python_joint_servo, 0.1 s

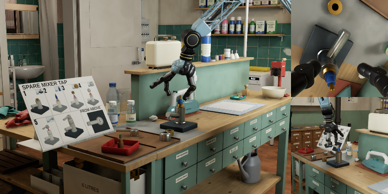R joints -10 34 22 103 -30 35 22, 712 302 185, 24 3 -97, 85 47 23, 59, tips 0 -42 176, 30 125 157, 0 40 178, -30 125 157. Torso joints 569. Camera -391 1740 482, 66 -73 -17, -74 -67 0
arm.servo_j([-0.174, 0.586, 0.384, 1.806, -0.524, 0.611, 0.392])
arm.gripper.move(0.059)
arm.move_thumb(0.000, -0.042, 0.176)
arm.move_index(0.030, 0.125, 0.157)
arm.move_middle(0.000, 0.040, 0.178)
arm.move_ring(-0.030, 0.125, 0.157)
torso.move(0.569)

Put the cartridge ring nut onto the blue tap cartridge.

arm.servo_j([-0.115, 0.635, 0.492, 1.775, -0.591, 0.670, 0.040])
arm.gripper.move(0.060)
arm.move_index(0.030, 0.124, 0.157)
arm.move_middle(0.000, 0.041, 0.178)
